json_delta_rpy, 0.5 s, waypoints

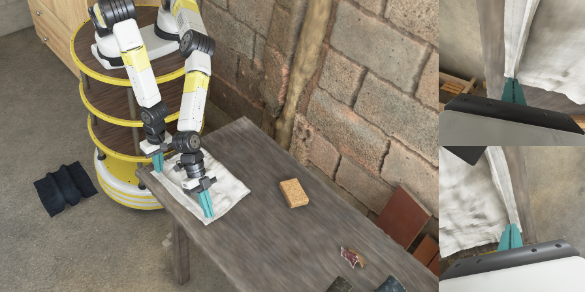R 572 -244 27, 6 -3 -100, 6 -100 3, 2. L 844 -206 30, 58 -4 -82, -9 99 -12, 2. Camera 1624 -769 1379, -55 42 -73, 58 82 3

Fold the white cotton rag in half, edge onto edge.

{"right": {"position": {"x": 0.0, "y": -0.9, "z": -5.1}, "rotation": {"roll": -0.1, "pitch": 0.1, "yaw": 0.0}, "grip": 0.00}, "left": {"position": {"x": 2.7, "y": -0.5, "z": -3.9}, "rotation": {"roll": -0.1, "pitch": -0.3, "yaw": 0.1}, "grip": 0.00}}
